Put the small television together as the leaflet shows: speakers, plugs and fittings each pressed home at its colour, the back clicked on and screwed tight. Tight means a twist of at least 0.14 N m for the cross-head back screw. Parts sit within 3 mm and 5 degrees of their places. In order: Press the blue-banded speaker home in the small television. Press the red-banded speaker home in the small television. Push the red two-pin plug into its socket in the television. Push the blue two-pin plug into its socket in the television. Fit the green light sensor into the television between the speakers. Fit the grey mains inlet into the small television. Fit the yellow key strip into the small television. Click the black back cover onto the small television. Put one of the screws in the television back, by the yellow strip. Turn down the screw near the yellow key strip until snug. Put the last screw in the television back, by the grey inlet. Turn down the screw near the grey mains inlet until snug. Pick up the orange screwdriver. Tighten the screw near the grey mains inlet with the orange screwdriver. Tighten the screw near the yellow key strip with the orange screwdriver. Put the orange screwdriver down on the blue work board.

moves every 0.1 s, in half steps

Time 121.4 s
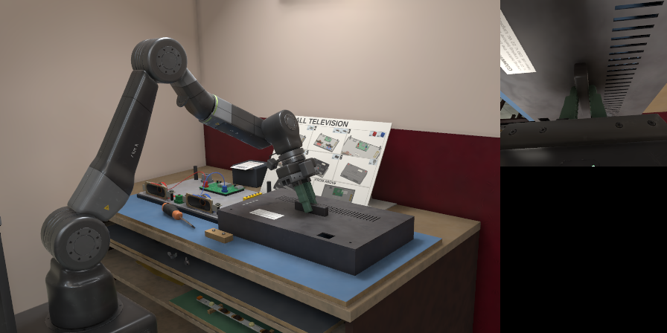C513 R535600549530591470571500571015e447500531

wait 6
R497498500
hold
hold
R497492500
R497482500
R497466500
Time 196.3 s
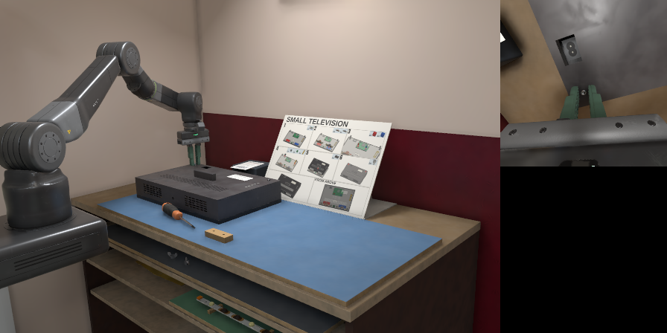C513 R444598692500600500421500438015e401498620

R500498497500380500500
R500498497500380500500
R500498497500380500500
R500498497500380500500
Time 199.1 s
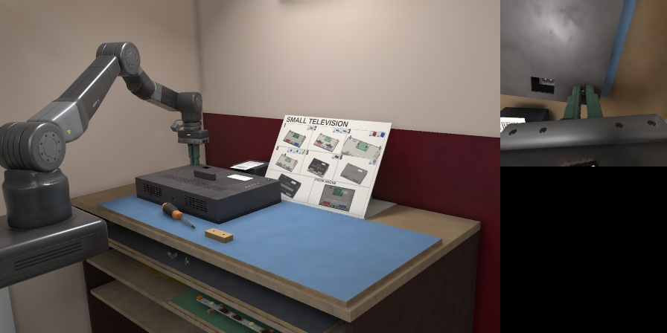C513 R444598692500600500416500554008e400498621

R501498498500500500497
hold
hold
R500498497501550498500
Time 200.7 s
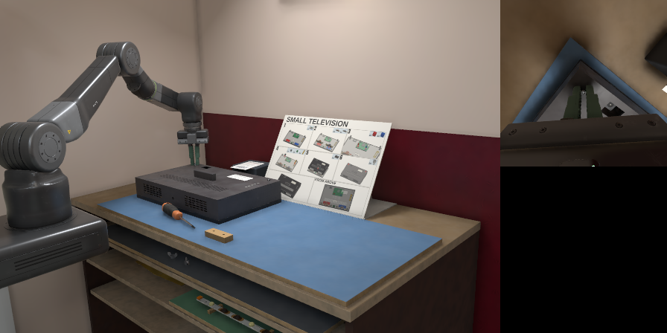C513 R444598692500600500600500496008e401498621

R499498494499620502500
R499498494499620502500
R499498494500620500500
R499498494500620500500
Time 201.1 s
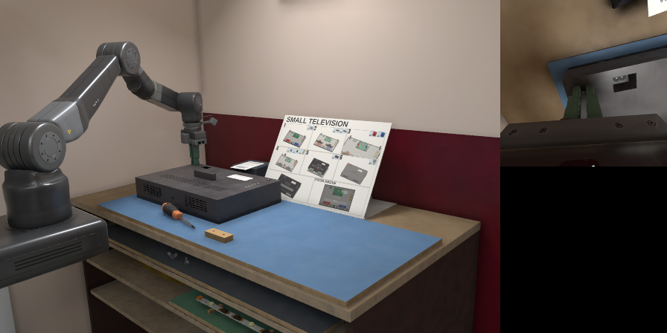C513 R444598692500600501549500413008e401498620

R498498496499620502500
R498498496499620502500
R498498496500620500500
R498498496500620500500
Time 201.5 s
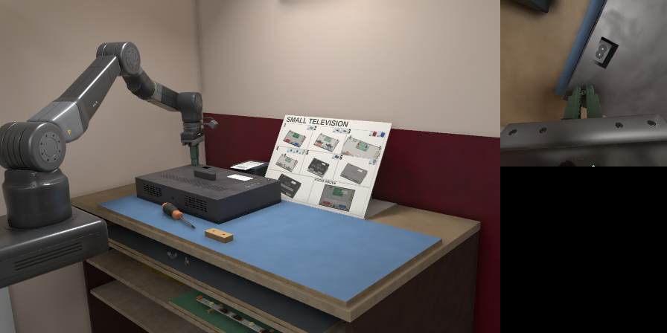C513 R444598692500600500462500407008e401498621

R498498496500620500500
R498498496500620500500
R500498497502620501500
R500498497502620501500
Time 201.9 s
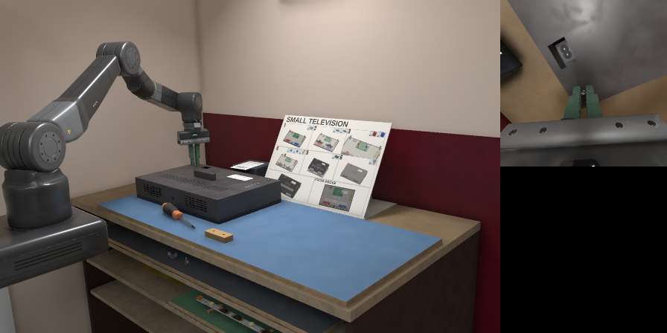C513 R444598692500600500404500472008e401498620

R500498497500612500500
R500498497500570500500
R500498497500526500507
hold
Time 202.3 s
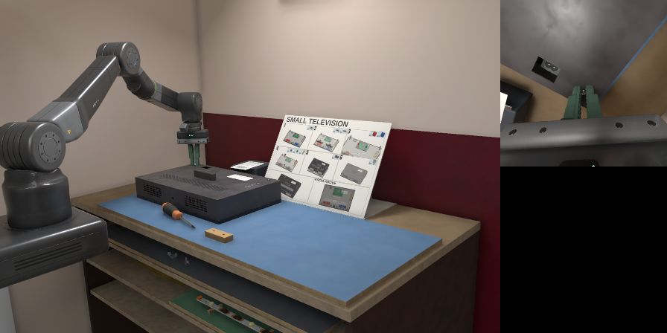C513 R444598692500600500401500515008e401498621

hold
hold
hold
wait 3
R500490497
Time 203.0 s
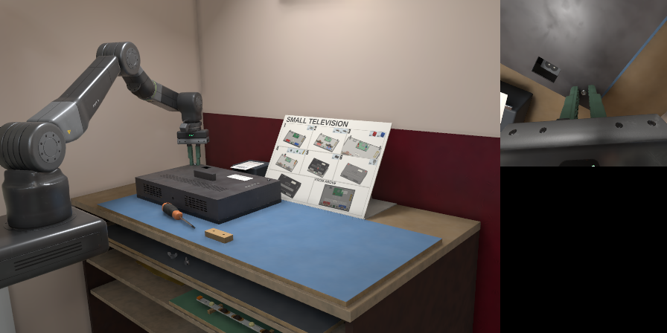C513 R444598692500600500401500514015e401498621

R500476497501498498500
R499450492501494498500
R498426483501484496500
R496408465496466492500
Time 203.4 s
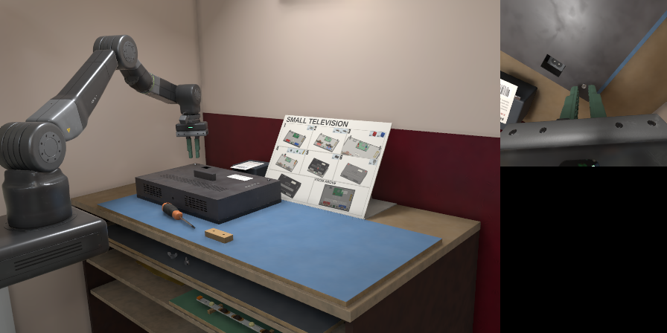C513 R444589690502600500400502509015e399491617

R495404446493446490500
R493418430487428488500
R489436417480416487500
R487456413473410490500
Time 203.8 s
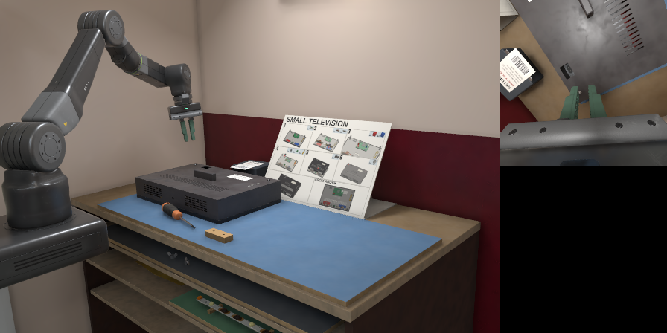C513 R442571676512599494409509458015e393475606

R490468413468410493500
R490478413465410496500
R489484414463410500500
R489490414462412501500
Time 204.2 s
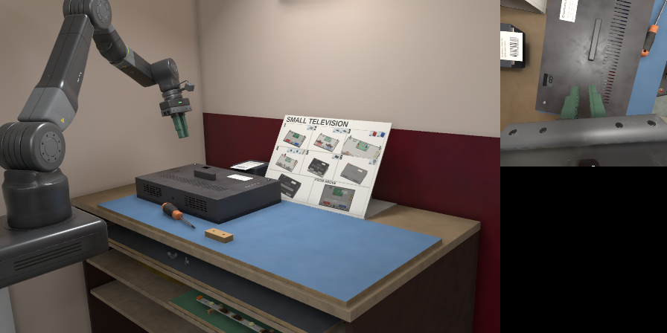C513 R440566658524596482457494410015e388465597

R489496417458414503540
R491500418455416506540
R491506418453418510540
R490510420450420513540
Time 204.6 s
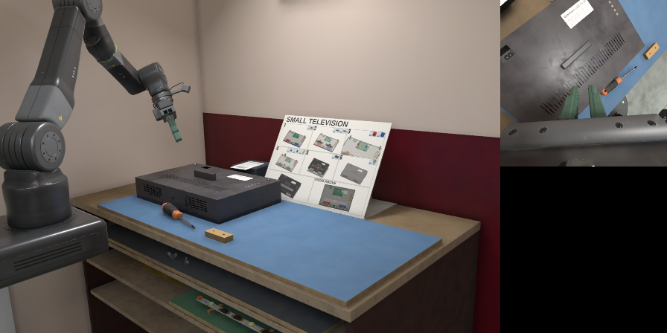C513 R438566640535589470519462409015e384459592

R489512422448422516540
R490516423445424516540
R490520423443424520525
R489526424440428523500
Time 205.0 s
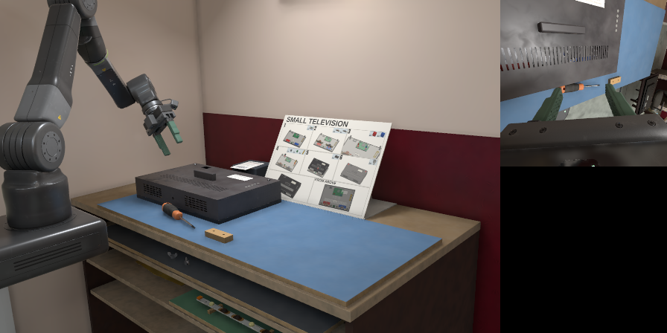C513 R436570624545579459567440456078e382458590

R489530427439432524500
R491536428438434526500
R491544431436436529500
R492556434433440530500
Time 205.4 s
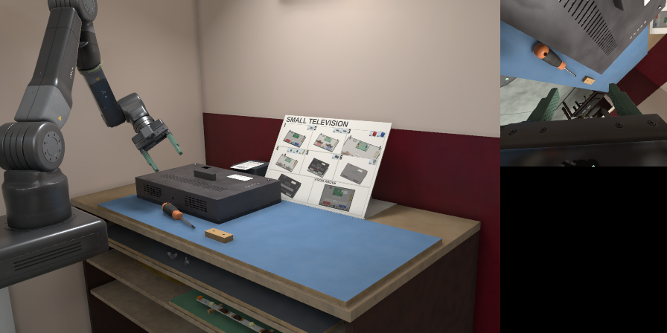C513 R434578609554567449584451523078e381461595

R491568438430446530500
R492580447435456526500
R497586458443468522500
R499570472459480514500
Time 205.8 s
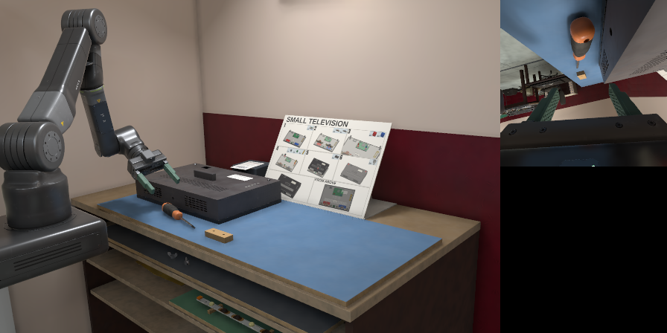C513 R432595597561551439574490566078e382478612

R499546484477490508500
R498522493
R498506496499500502500
hold
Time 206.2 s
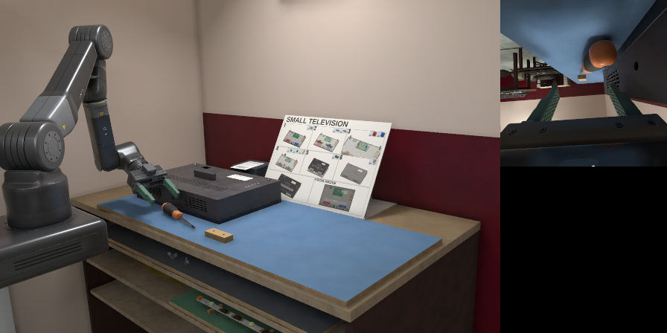C513 R432601596562547437571500570078e383485618

hold
R500508500501500498500
R500516500
R500528500
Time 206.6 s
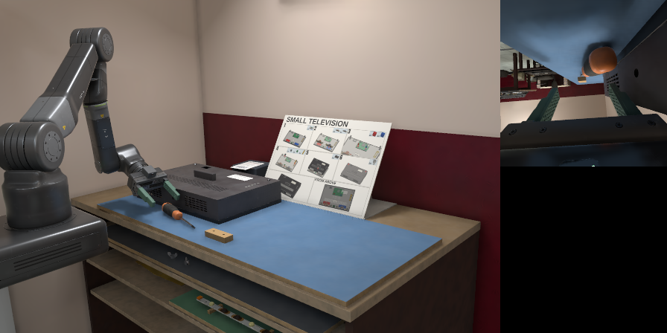C513 R432604596562547437571500570078e383487619

R500536497
R500540497
R500536497
R501526498
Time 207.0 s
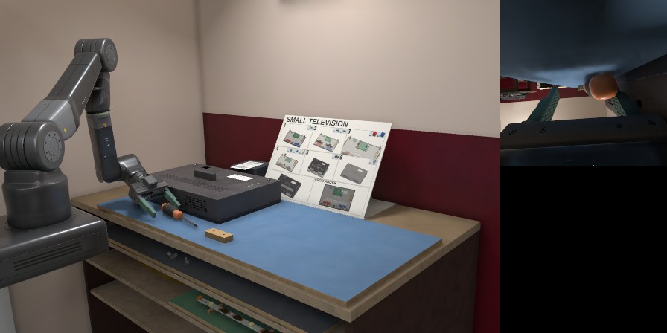C513 R432612596562546437571500570078e384495623

R500516497502500501500
hold
hold
R500500497500500500460
R500500497500500500460
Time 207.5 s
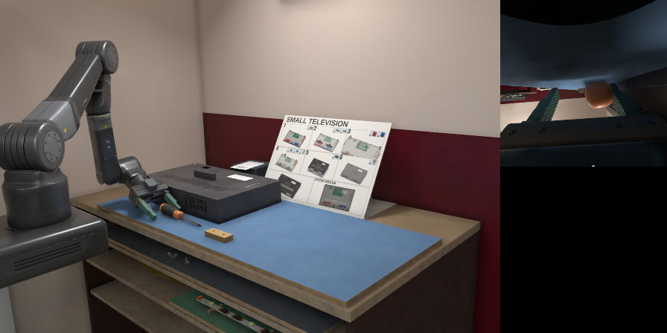C513 R432614596562547437571500570078e384497624

R500498497500500500460
hold
R500498497500500500460
R500500497500500500460
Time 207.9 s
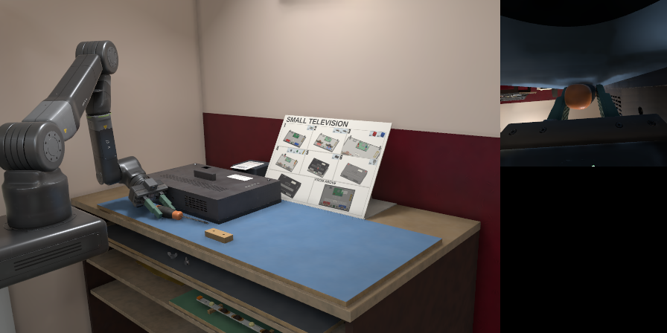C513 R432614596562547437571500570038e384496624

R500500497500500500490
R500498497500500500461
hold
hold
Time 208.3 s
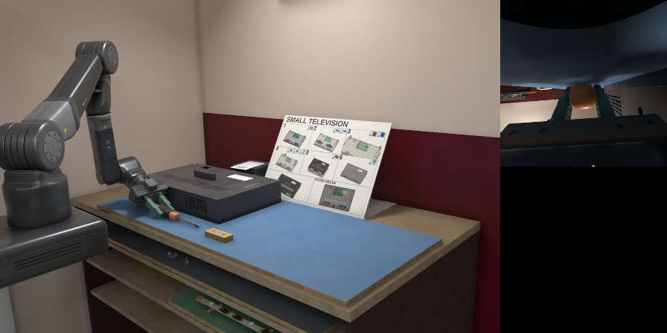C513 R432614596562547437571500570031e384497624

hold
hold
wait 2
R500492497
R500480497
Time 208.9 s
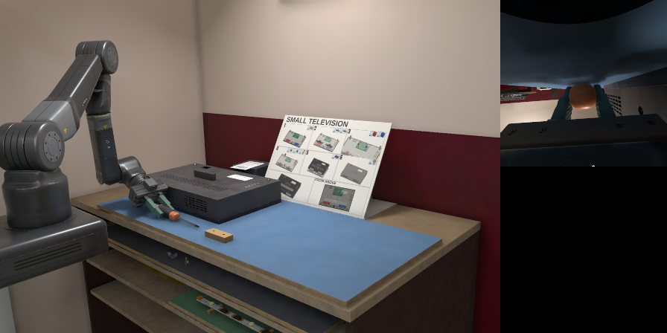C513 R432613596562547437571500570031e384496624

R500464497
R500448500503500500500
R501428506508502499500
R502412514514504501500
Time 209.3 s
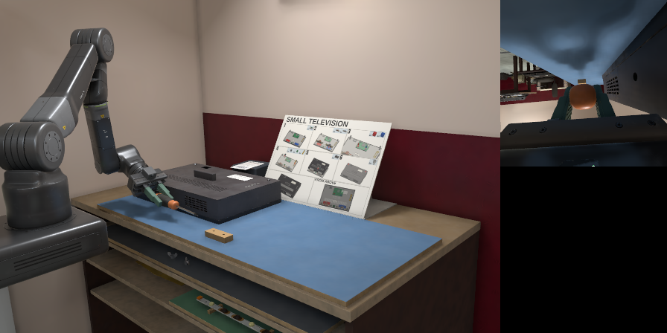C513 R432602597562549438572498570031e383485617

R505400526522508504500
R508392543528512506500
R509396562532514511500
R509404574535514516500
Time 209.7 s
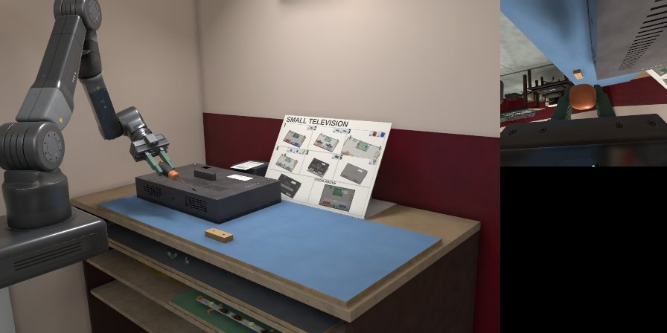C513 R433580606554564445577489562031e381464598

R510414587535514524500
R513422597533510530500
R514430605532506534500
R513438612534502538500
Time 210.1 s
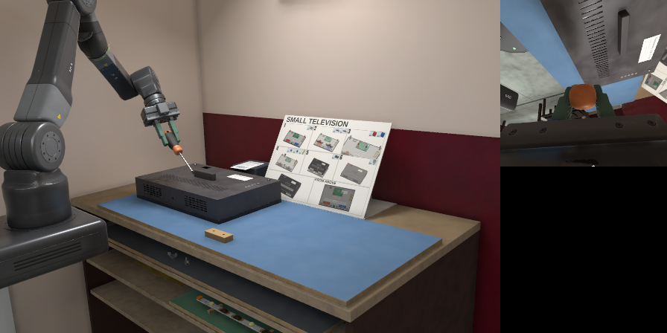C513 R436563627533586460585492553031e383456587

R513446620536494539500
R513450622537488540500
R514458625538480543500
R516466629539474542500
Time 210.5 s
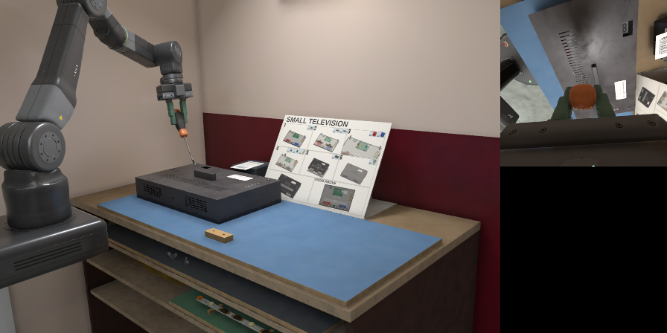C513 R439552654506599487581503559031e390459589

R515476631541468538500
R514488628542464537500
R514510618539464534500
R512530601533468530500
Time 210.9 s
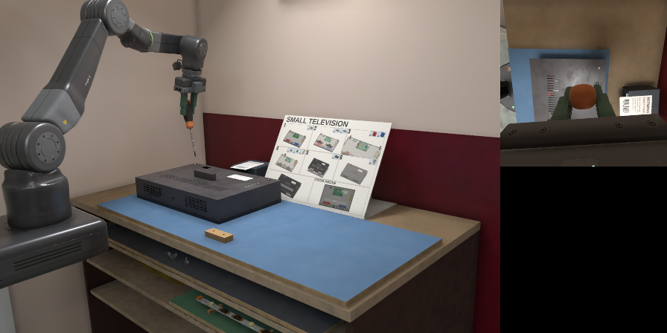C513 R442549682477596514561503579031e402472600

R507536568522478521500
R503530532512488511500
R498518509506496505500
hold
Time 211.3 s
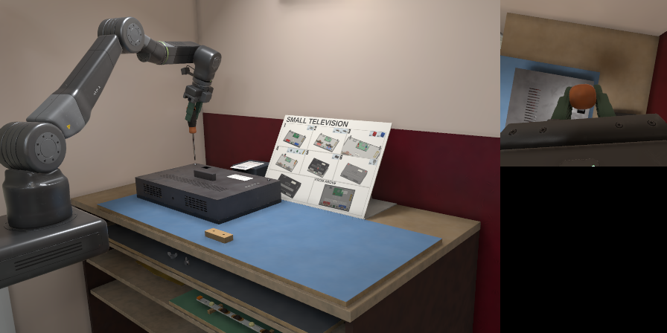C513 R443555693465591522552499585031e408482606

R500502497
hold
hold
R500500497
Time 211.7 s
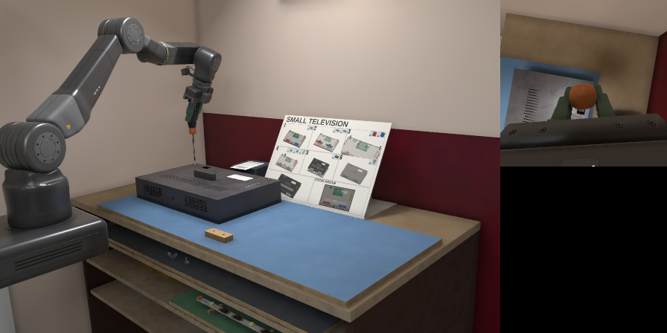C513 R443556693465591522552499585031e408482607

R500504497499498502500
R500508497
R501512496498498499500
R501512496
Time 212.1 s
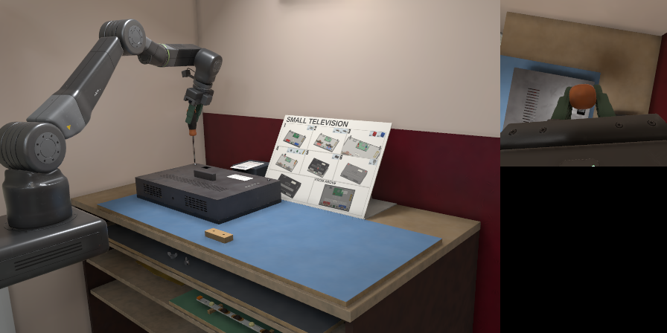C513 R443558693465591521551500586031e408483607

R500514497
R500512497
R500508497
R500510497
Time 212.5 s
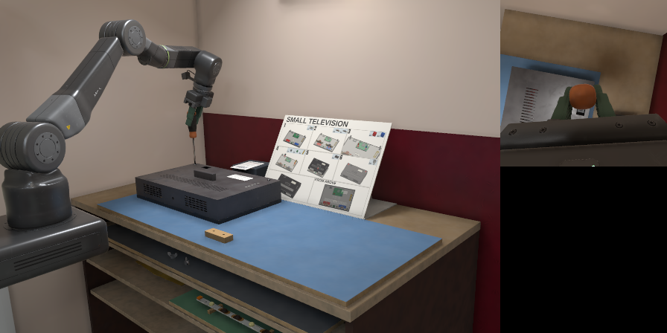C513 R443559693465591521551499586031e409484608

hold
hold
R500510497500526500500
R500510500498552499500
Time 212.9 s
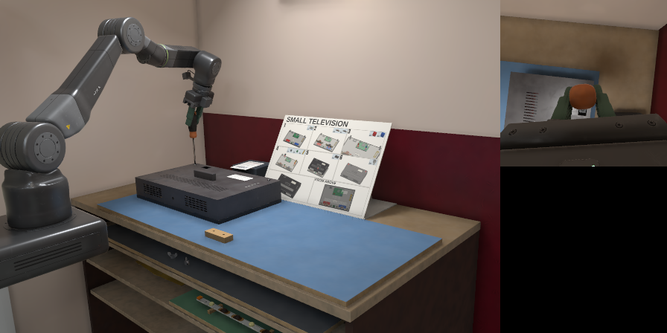C513 R443559693466591524557500582031e408482607

R500510500498560499500
R500510500497560500500
R501510498499560502500
R501510498500562500500
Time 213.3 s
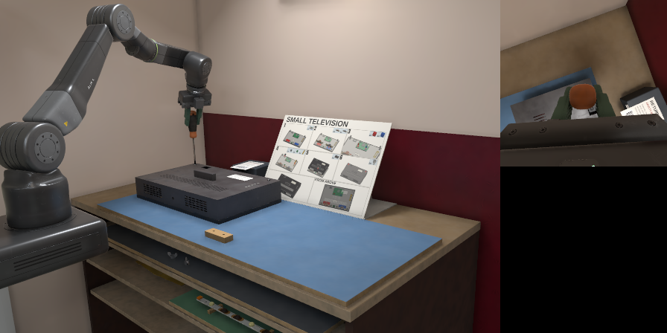C513 R444560693482591537590499544031e403474601

R501510498499562502500
R500510500497560500500
R500510500497560500500
R501510498499558502500
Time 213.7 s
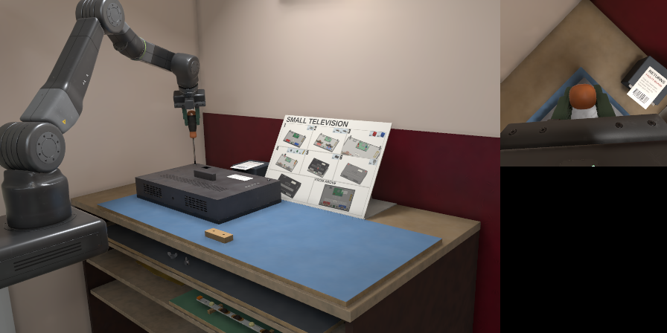C513 R444560693501591541600499501031e397469599

R500510497500536503500
hold
R498510499499502502500
hold
